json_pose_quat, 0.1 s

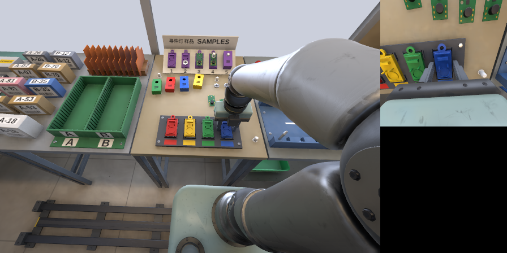R 320 33 21, 0 0 -100, 1 -100 0, 47. Camera 2 153 513, 54 3 -84, 5 -100 0
{"arm": {"position": [0.320, 0.033, 0.021], "rotation": [0.000, 1.000, 0.007, -0.001], "gripper": 0.047}}

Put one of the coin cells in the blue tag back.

{"arm": {"position": [0.322, 0.033, 0.036], "rotation": [0.000, 1.000, 0.009, -0.001]}}
